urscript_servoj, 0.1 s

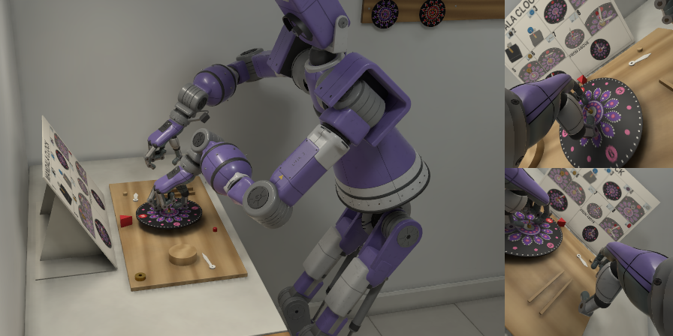R joints 48 74 -41 122 49 -52 35, 449 -277 86, 0 0 -100, 97 26 0, 34, tips 15 13 111, 15 81 112, 6 44 74, -10 40 66. L joints 67 9 -70 101 8 -94 70, 469 -74 42, 0 0 -100, -100 0 0, 15, tips 18 -26 107, 18 -67 108, 6 -44 64, -10 -42 56. Torso joints 443. Base. Camera 727 1611 921, -26 -88 -40, -96 27 3
servoj([0.8322, 1.2987, -0.7095, 2.1362, 0.8476, -0.9090, 0.6081]) # right
rq_move(164) # right
set_thumb([0.015, 0.013, 0.111]) # right
set_index([0.015, 0.081, 0.112]) # right
set_middle([0.006, 0.044, 0.074]) # right
set_ring([-0.010, 0.040, 0.066]) # right
servoj([1.1690, 0.1518, -1.2182, 1.7544, 0.1417, -1.6438, 1.2294]) # left
rq_move(216) # left
set_thumb([0.018, -0.026, 0.107]) # left
set_index([0.018, -0.067, 0.108]) # left
set_middle([0.006, -0.044, 0.064]) # left
set_ring([-0.010, -0.042, 0.056]) # left
set_torso([0.443])
set_base([0.000, 0.000, 0.0000])

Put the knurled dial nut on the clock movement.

rq_move(163) # right
set_index([0.015, 0.080, 0.112]) # right
servoj([1.1949, 0.1548, -1.1829, 1.8039, 0.1719, -1.7048, 1.2054]) # left
rq_move(218) # left
set_thumb([0.018, -0.027, 0.106]) # left
set_middle([0.006, -0.044, 0.069]) # left
set_ring([-0.010, -0.040, 0.062]) # left
